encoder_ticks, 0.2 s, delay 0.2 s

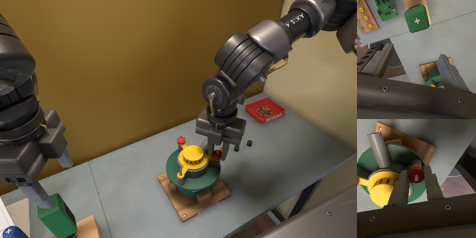R joints 124 3 -105 113 -64 26 73, 409 -15 960, 0 0 -100, -77 -64 0, 25. L joints 157 45 -129 123 -80 44 40, 385 346 1094, 0 0 -100, 90 -43 0, 74. Torso joints 627. Camera 70 231 1432, 71 -29 -65, -41 -91 -4
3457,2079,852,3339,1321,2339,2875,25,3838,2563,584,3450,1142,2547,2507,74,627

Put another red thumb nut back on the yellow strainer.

3418,2086,897,3336,1261,2322,3517,0,3837,2563,584,3450,1143,2547,2508,74,627
